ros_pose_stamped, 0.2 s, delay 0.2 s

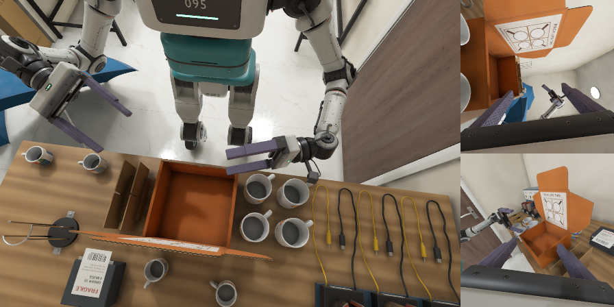R 410 -189 1051, 43 80 -41, 73 -58 -37, 107. L 445 114 998, 30 -95 0, 0 0 100, 128. Base. Camera 629 123 1559, -35 -2 -94, -11 99 2
right_pose: {position: {x: 0.4096, y: -0.1888, z: 1.0514}, orientation: {x: -0.795, y: -0.272, z: -0.398, w: 0.367}}
right_gripper: {position: 0.1070}
left_pose: {position: {x: 0.4452, y: 0.1143, z: 0.9980}, orientation: {x: 0.698, y: 0.109, z: 0.110, w: 0.699}}
left_gripper: {position: 0.1280}
base: {forward: 0.0000, left: 0.0000, turn_left: 0.000}

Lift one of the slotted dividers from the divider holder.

right_pose: {position: {x: 0.4922, y: -0.2096, z: 1.0374}, orientation: {x: -0.880, y: -0.180, z: -0.365, w: 0.245}}
right_gripper: {position: 0.0273}
left_pose: {position: {x: 0.4453, y: 0.1143, z: 0.9980}, orientation: {x: 0.698, y: 0.108, z: 0.110, w: 0.699}}
